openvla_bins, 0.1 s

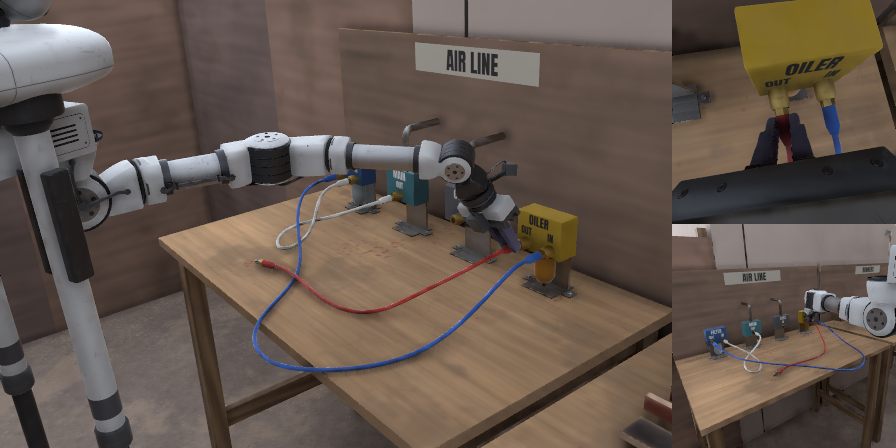R 351 41 1346, 56 71 43, 53 9 -84, 15. Camera 680, -8 -92 -37

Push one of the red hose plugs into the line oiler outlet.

126 129 126 128 128 128 1
